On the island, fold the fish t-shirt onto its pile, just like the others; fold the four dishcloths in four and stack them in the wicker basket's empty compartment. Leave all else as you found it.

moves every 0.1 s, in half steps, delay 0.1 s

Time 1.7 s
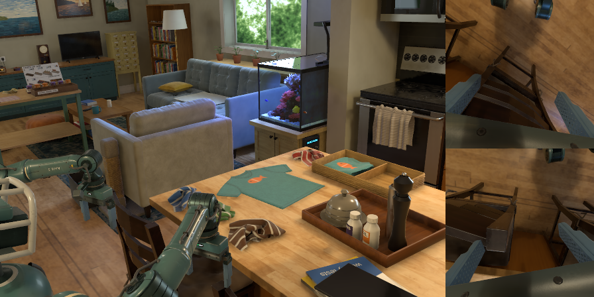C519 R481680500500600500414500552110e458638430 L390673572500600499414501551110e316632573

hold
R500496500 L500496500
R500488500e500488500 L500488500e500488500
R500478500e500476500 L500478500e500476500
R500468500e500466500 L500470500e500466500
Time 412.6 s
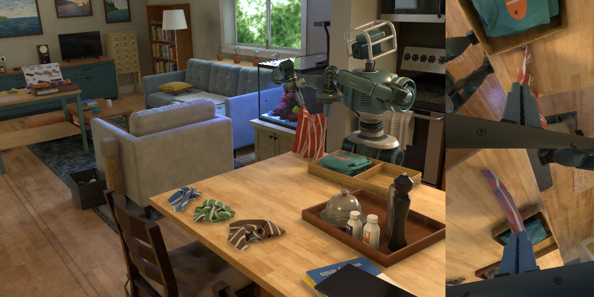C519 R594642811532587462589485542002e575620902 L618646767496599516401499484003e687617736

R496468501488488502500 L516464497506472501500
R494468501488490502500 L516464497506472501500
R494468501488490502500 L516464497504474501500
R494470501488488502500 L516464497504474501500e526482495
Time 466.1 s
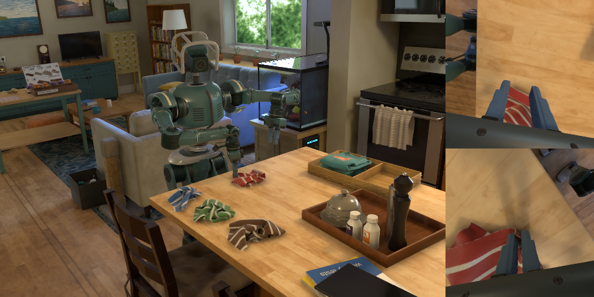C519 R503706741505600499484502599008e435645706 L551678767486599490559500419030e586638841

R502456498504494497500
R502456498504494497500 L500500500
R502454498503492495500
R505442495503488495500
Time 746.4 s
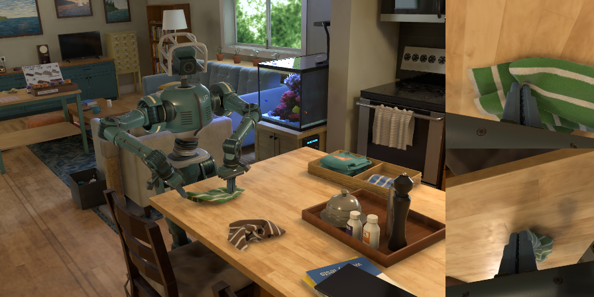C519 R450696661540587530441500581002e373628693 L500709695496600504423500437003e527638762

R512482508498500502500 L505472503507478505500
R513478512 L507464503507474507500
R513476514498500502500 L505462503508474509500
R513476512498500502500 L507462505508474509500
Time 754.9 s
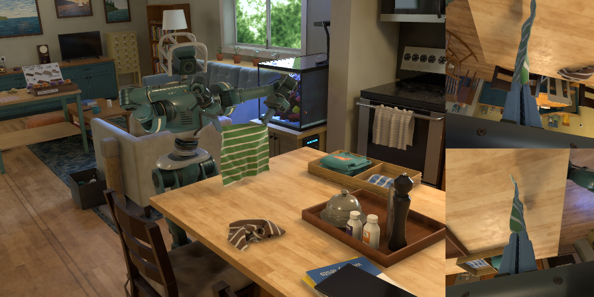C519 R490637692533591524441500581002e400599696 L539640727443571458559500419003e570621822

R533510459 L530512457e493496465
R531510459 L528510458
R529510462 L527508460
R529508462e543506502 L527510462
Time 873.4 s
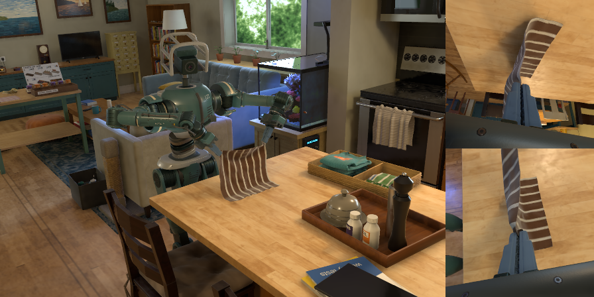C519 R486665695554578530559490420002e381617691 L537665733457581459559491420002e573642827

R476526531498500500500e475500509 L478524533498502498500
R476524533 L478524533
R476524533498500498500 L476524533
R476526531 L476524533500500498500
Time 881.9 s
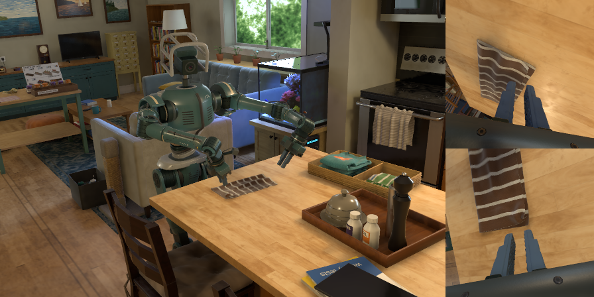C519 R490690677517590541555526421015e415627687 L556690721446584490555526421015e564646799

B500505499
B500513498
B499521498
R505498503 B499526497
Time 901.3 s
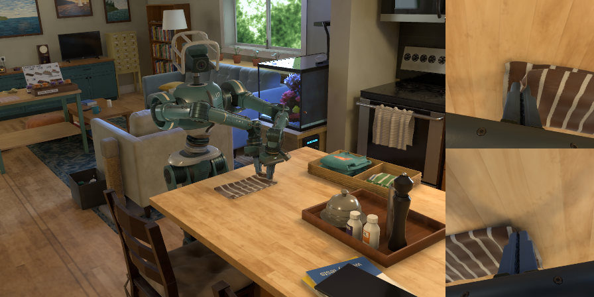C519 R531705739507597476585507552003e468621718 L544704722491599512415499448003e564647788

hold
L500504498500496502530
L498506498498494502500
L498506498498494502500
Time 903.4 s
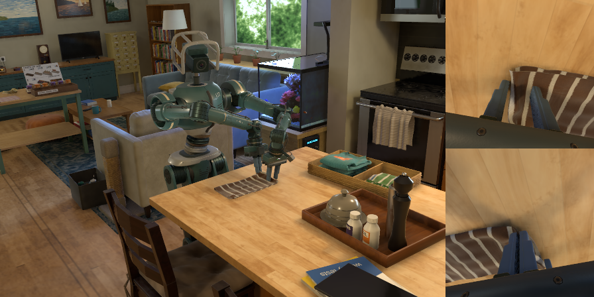C519 R531705739507597476585507552003e468621718 L547707724488599511418496443033e566649791

L502506502
L500506500
L500506500
L500506500
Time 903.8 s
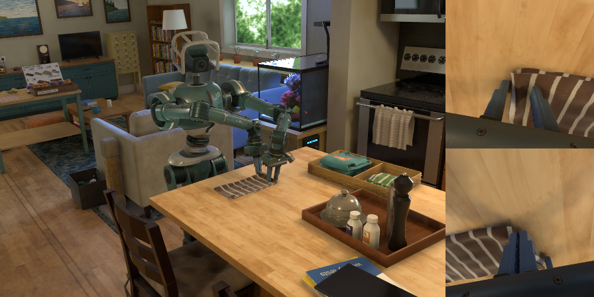C519 R531705739507597476585507552003e468621718 L547708724488599511418496443033e566649791

L500508500
L500508500
L500506500
R500500498
hold
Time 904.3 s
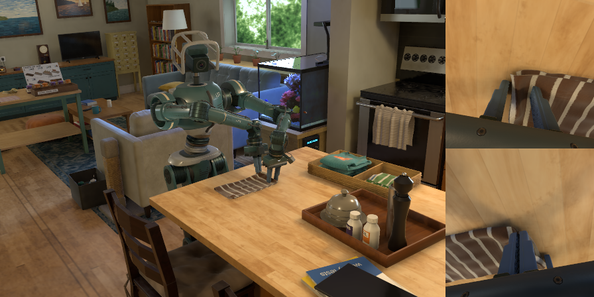C519 R531705739507597476585507552003e468621718 L547709724488599511418496443033e566650791

hold
hold
L498506500498500502487
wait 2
L498506498500500500497
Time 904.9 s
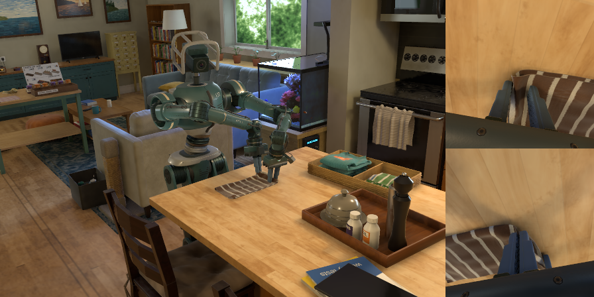C519 R531705739507597476585507552003e468621718 L547709724487599510418495443020e566650792

L500506500500500500490
hold
L502508502502500500509
hold
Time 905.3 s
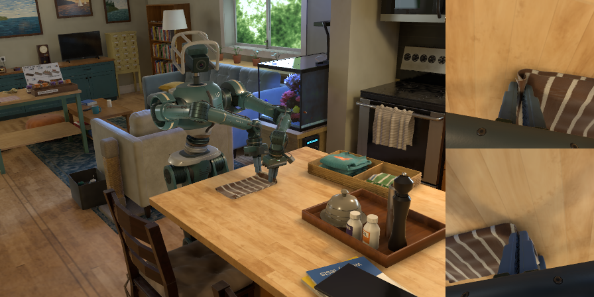C519 R531705738507597476585507552003e468621718 L547709724487599509418494443010e566650792

hold
hold
L496506499500500500491
L496506499500500500491
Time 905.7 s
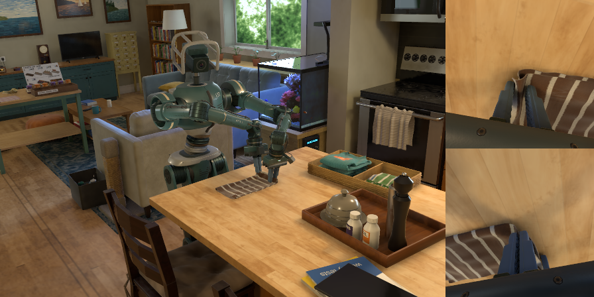C519 R531705739507597476585507552003e468621718 L547709724487599510418495443018e566650792

L496508499502500500493
L498508498502498500495
L498508498
L498508498
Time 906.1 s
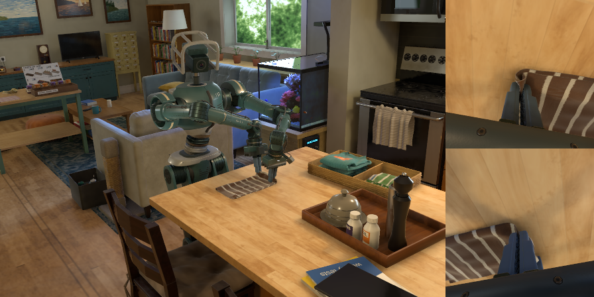C519 R531705739507597476585507552003e468621718 L546709723487599510418495443004e566650791

L496508499
L496508499
L496508499500502502490
hold
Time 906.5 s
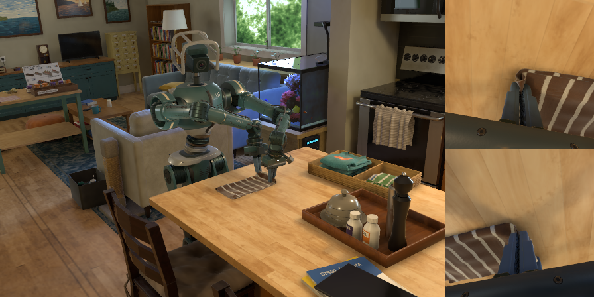C519 R531705739507597476585507552003e468621718 L546709723487599510418495443004e565650791

hold
R500496498 L496498499
R498492498 L493490497502502500500
R498490498 L493482495
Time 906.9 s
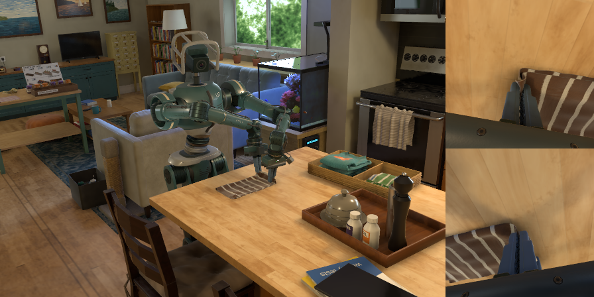C519 R531705738507597476585507552003e467620718 L545708723487599510418495443004e565650790

R498488498 L495478497500504498500
R498488498 L495478497e501480496
R498490498 L495478497500502500500
R498490498 L495478497502502500500
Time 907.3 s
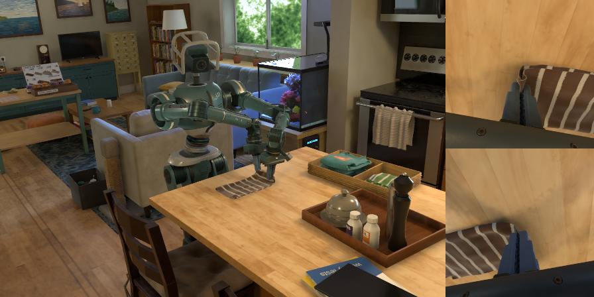C519 R530702738507597476585507552003e466619717 L544704722488599510416496445004e565646789

R498488498 L495478497502504500500
R498488500 L497478496
R498490500 L497482496500502498500
L498490498
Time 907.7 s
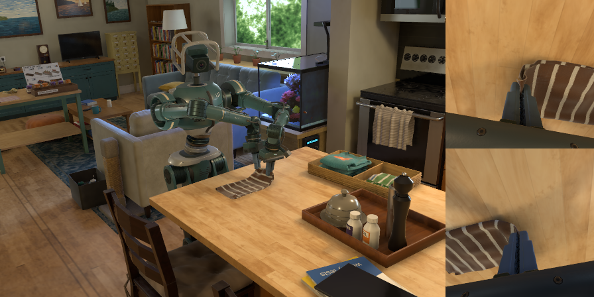C519 R530700738507597476585507552003e466618717 L543699721488599512415496447004e564644788

hold
hold
L500500500
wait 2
R491478498502490500500 L496478501502492500500
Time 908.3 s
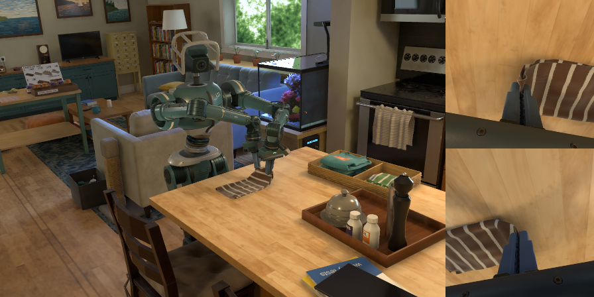C519 R530699738507597476585507552003e465618717 L543698721489599511415497447004e564644788

R485456497502482498500 L492458502502482500500
R481448496503480495500e462464483 L488448502502480500500
R481450498504478497500 L491450504504480499500
R483450497504478497500 L493452504504478499500
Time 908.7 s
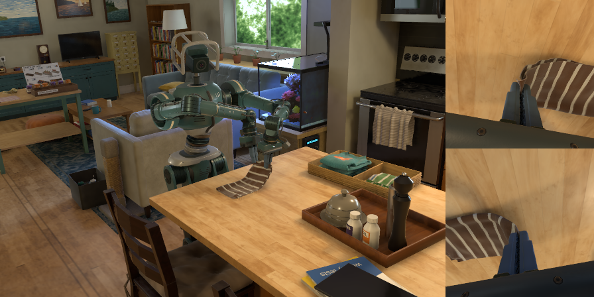C519 R526689737513597479576504565003e458611713 L541688721488599511423498436004e564639788

R483448497504480497500 L491452504502478500500
R481448498504480497500 L491450504502480500500
R481450498502478498500 L491452504504478499500
R484454493502476500500 L491454506502476500500
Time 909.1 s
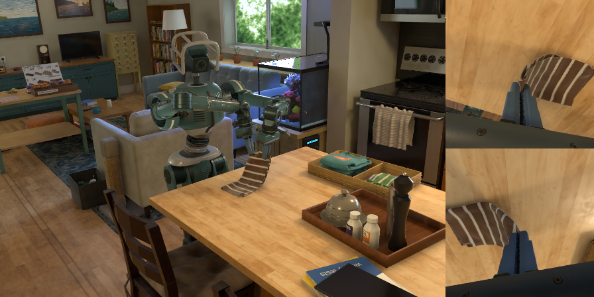C519 R522677736518597484565500576003e448607709 L539677722487599511435500424003e565635787

R486458491500474502500e483496495 L494456509500474502500e508476511
R486458491500472502500e468484494 L494456511500472502500
R486458493500470500500 L494458511500470502500
R486456491500470500500 L494456509500470502500
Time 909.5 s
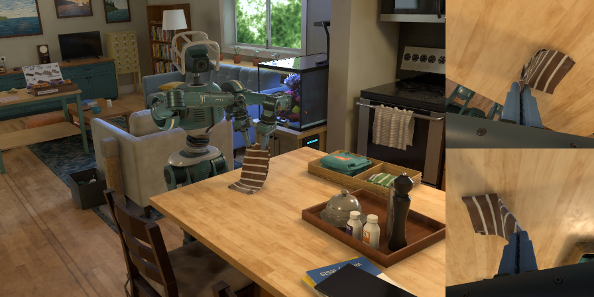C519 R519668734521597488547500588003e441604708 L537667725484598508453500412003e567630790

R486458491500472502500 L496458509502472500500
R486458491500472502500 L496458509502472500500
R486458493500472502500 L494456509500472502500e507466513
R486456493500472500500 L494456511500472502500e507456517
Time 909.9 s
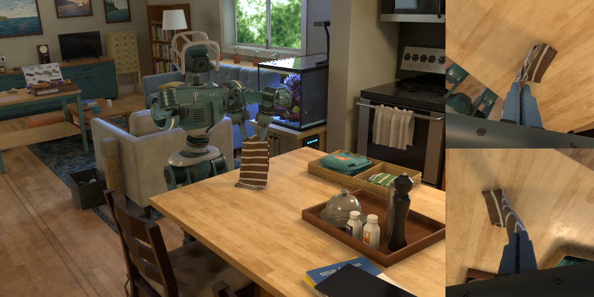C519 R516658733522597494527500596003e435603706 L536658727482598505473500404003e568625792

R486458491500472500500 L494458511500472502500e505462513
R486458491500470502500 L494458509500472502500
R486458491500470502500 L494458509500472502500
R490460492500472502500 L494458511500472500500
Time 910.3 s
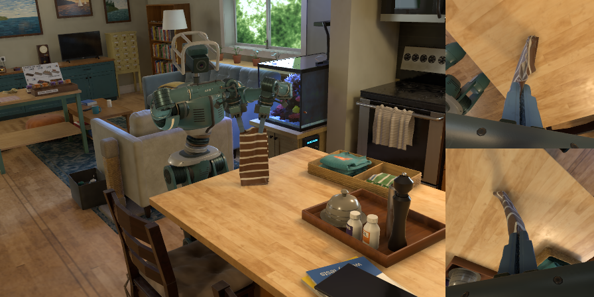C519 R513649730522597499505500600003e431602705 L534648729481598501495500400003e569618795

R495462493500472500500 L492462512500472500500
R496462493500472500500e494490503 L490462512500470502500
R496462493500472500500 L490462512500470502500
R496464493500470500500 L490462512500472502500
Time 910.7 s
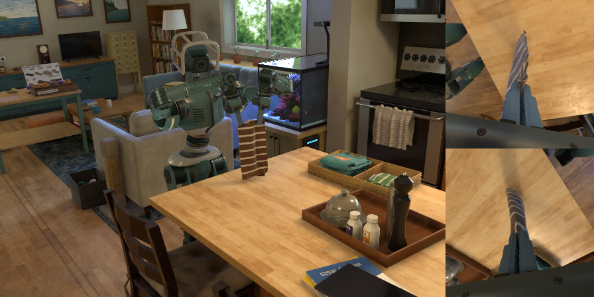C519 R512640729522597504483500599003e429601706 L532640731481598496518500402003e570613798

R495464493500470502500 L490464512500472502500
R496464493500472502500 L492462512500472502500
R497464494500472500500 L492462512500472502500
R495464493498472500500 L490462512500472500500
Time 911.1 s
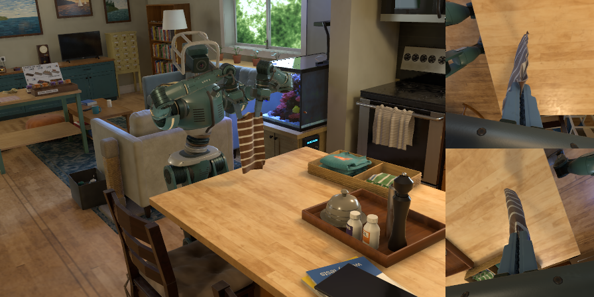C519 R511632727520598509462500592003e430600706 L530631734481598492538500408003e570609800

R495462493498472500500 L490464512500472500500e497472515
R496462493500470500500 L490462512498472502500
R497466494500472500500 L492464512498474502500
R497480496500484500500 L495480507500484502500
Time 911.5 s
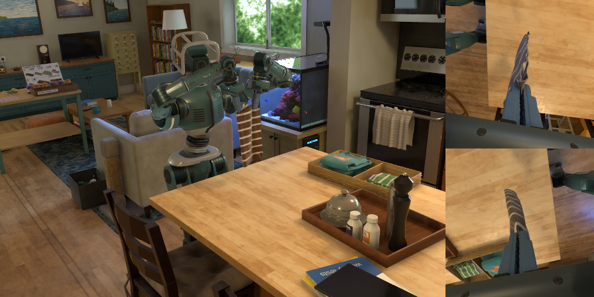C519 R510624725518598512443500582003e432599707 L528623737482598487557500418003e569603803

L498494502
hold
hold
hold
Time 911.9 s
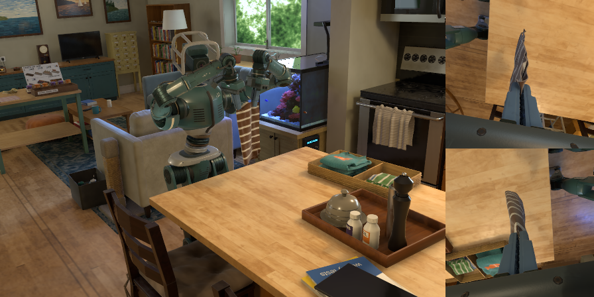C519 R510623725518598513441500581003e433599707 L528622737482598487559500419003e569603803

hold
L500500500500498498500
hold
L500500500500500500500
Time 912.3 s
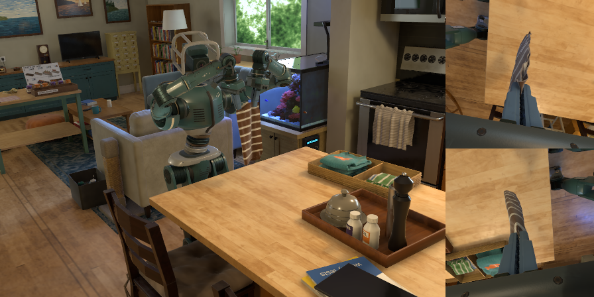C519 R510623725518598513441500581003e433599707 L528622737483598487559500420003e569603803

hold
hold
hold
hold
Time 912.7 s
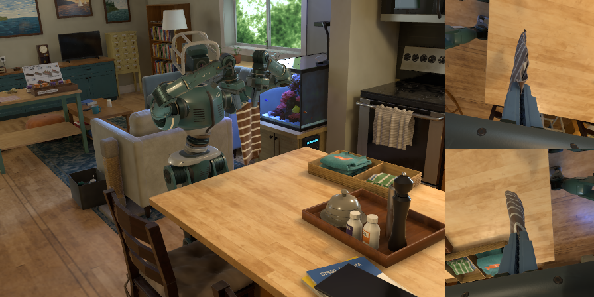C519 R510623725518598513441500581003e433599707 L528622737482598487559500419003e569603803

hold
hold
hold
hold
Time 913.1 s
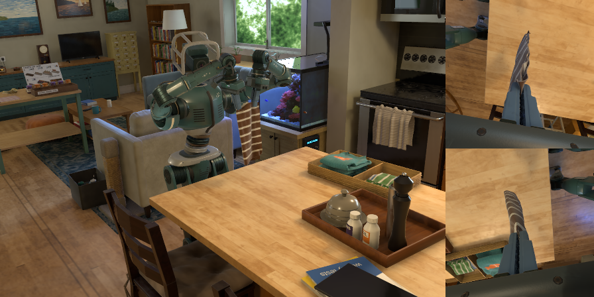C519 R510623725518598513441500581003e433599707 L528622737482598487559500419003e569603803

hold
hold
hold
hold
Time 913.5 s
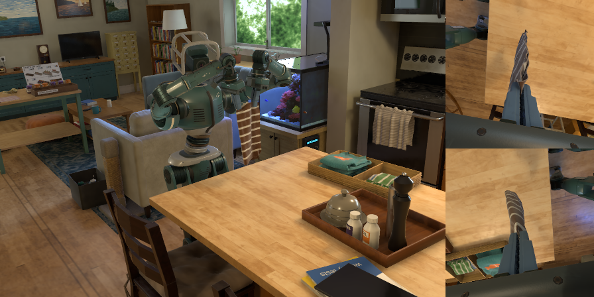C519 R510623725518598513441500581003e433599707 L528622737482598487559500419003e569603803

hold
hold
hold
hold
hold
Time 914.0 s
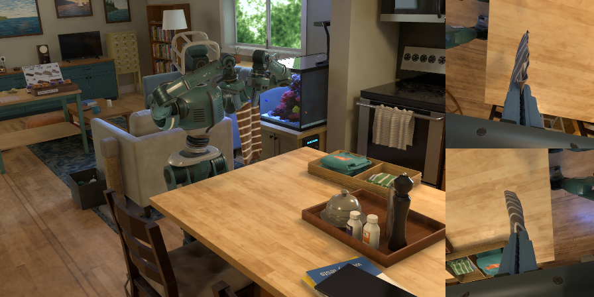C519 R510623725518598513441500581003e433599707 L528622737482598487559500419003e569603803

B499502498
B498504496
B496506494
B495509493
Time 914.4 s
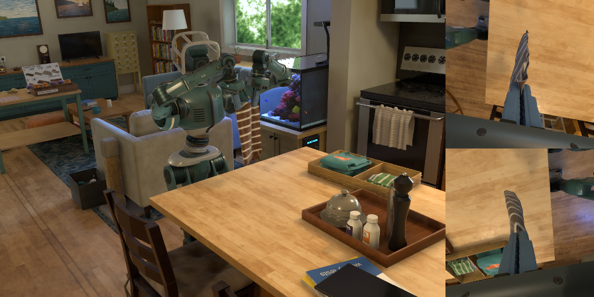C519 R510623726518598513442500581003e432599709 L528622738482598488558500419003e569603803

B494512491
B493514489
B492515486
B491517485
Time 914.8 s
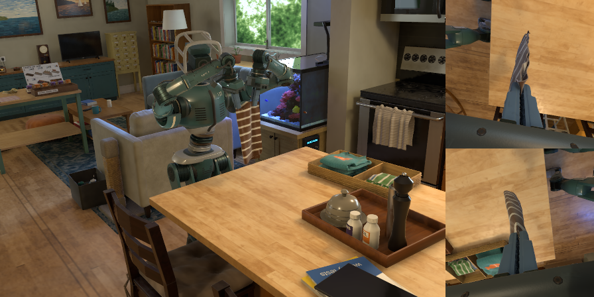C519 R510623730518598512445500583003e431599716 L528622741482598488555500417003e572603805

B489520483
B488522482
B488524480
B487525478
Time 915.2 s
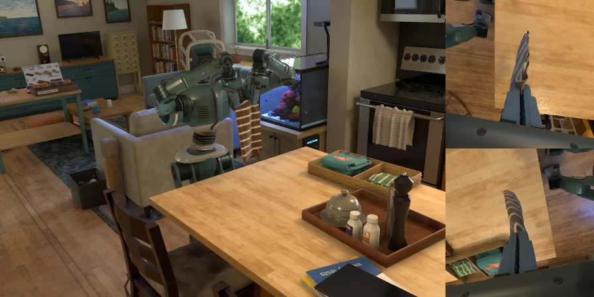C519 R510623737519598511450500586003e431599727 L529622747481598489551500414003e576603809

B486527476
B485529475
B484531474
B484532473
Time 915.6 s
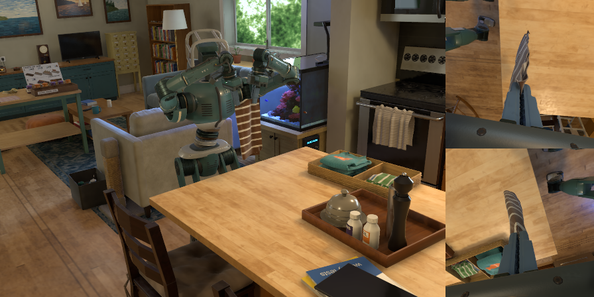C519 R510623746520598509456500590003e430599742 L530622755481598491544500410003e581603812

B483533472
B482535471
B482536470
B482537469
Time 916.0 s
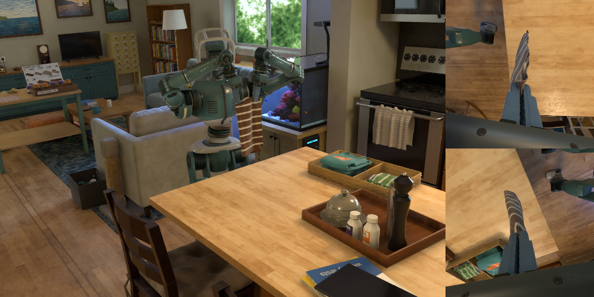C519 R511623757521598507465500594003e432599760 L532622763480598492536500407003e588603816

B481537468
B480538467
B480539467
B480540467
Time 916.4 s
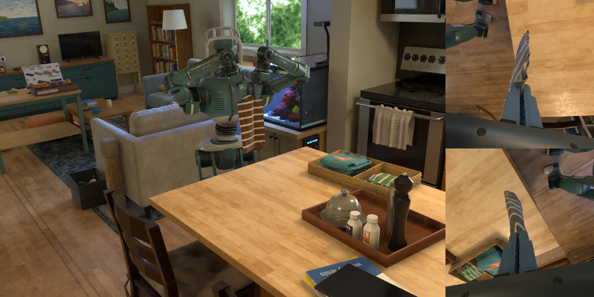C519 R513623768521598505474500597003e435599780 L535622773479598495526500403003e596603819

B480540467
B480540466
B480540466
B480540466
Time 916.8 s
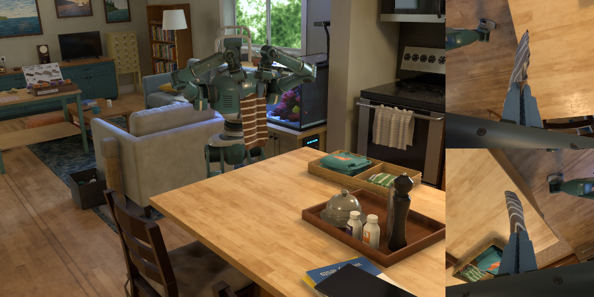C519 R518623780522598503485500599003e441599799 L539622782479598497516500401003e605603822

B480540466
B480540466
B480539467
B480538468
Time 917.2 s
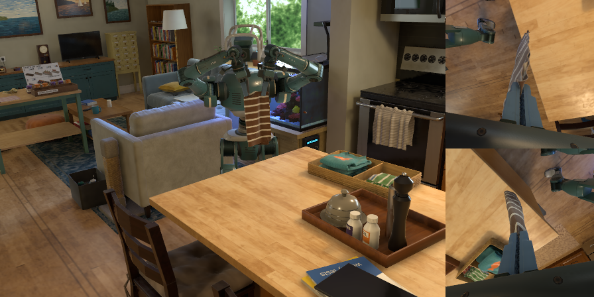C519 R523623791522598501495500600003e448599819 L544622791478598499505500400003e614603824

B481537468
B482537469
B482536470
B482535471
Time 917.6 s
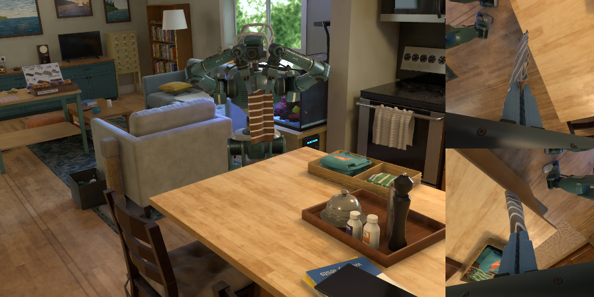C519 R529623801522598499505500600003e457599835 L550622799478598501496500400003e623603825

B483533471
B484531473
B484530474
L500500498 B485529476
